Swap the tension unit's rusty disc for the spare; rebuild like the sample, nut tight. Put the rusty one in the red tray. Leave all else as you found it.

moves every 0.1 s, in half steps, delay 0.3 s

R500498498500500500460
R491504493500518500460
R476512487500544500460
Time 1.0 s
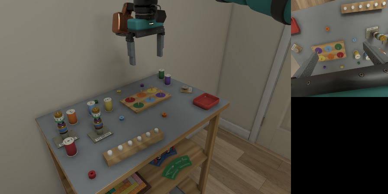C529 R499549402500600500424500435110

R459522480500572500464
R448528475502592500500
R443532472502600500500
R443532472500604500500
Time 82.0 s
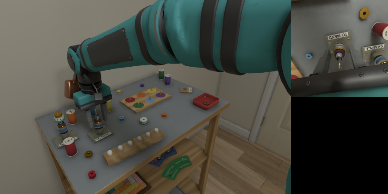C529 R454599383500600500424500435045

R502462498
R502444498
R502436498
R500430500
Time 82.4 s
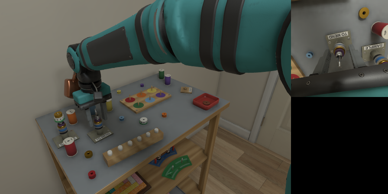C529 R454597383500600500424500435045

R504430501
R519444507
R541460514
R571478526
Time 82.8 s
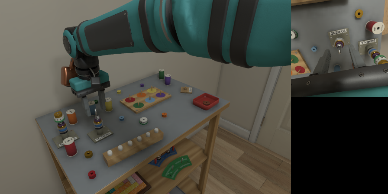C529 R454585383500600500424500435045

R592486537
R607494541
R609498542
R607508543
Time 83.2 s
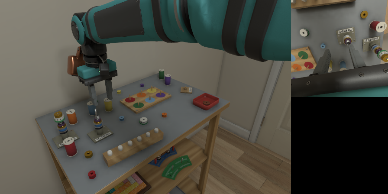C529 R463578386500600500424500435045

R601520540
R584548532
R562572523
R536594513
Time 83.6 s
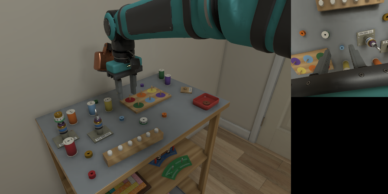C529 R483579395500600500424499435045

R515600506
R504586499
R500564498
R500534498
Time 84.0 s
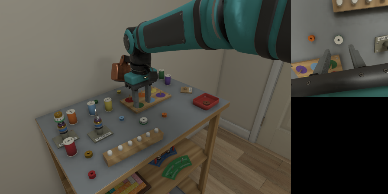C529 R494593399500600499424500435045

hold
R502500498
hold
hold
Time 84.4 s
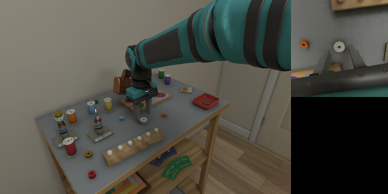C529 R494605399500600500424500435045

R500510498
R500524498
R500532498
R500530498
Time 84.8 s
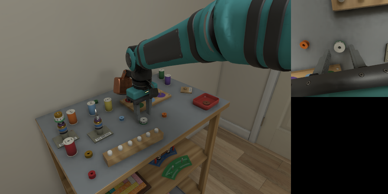C529 R494605399500600500424500435045

R502522498
R500512498
hold
R500498498
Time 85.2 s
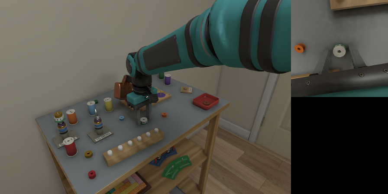C529 R494611399500600500424500435045

R502498498500500500490
hold
hold
R500498498
